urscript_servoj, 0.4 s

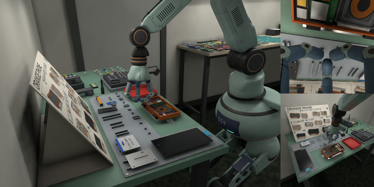R joints 7 13 104 12 47 -87, 474 -29 46, 10 11 -99, 29 95 13, 10, tips 0 -15 130, 11 6 128, -10 6 129. Torso joints 119. Base. Camera 739 673 394, -34 -86 -38, -92 38 -4
servoj([0.1260, 0.2304, 1.8105, 0.2037, 0.8153, -1.5268])
rq_move(238)
set_thumb([0.000, -0.015, 0.130])
set_index([0.011, 0.006, 0.128])
set_middle([-0.010, 0.006, 0.129])
set_torso([0.119])
set_base([0.000, 0.000, 0.0000])

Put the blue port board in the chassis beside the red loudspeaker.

servoj([0.2258, 0.3877, 1.5404, 0.0887, 0.9621, -1.7090])
rq_move(220)
set_thumb([0.000, -0.018, 0.132])
set_index([0.015, 0.009, 0.132])
set_middle([-0.015, 0.009, 0.132])
set_base([0.000, 0.000, -0.0001])
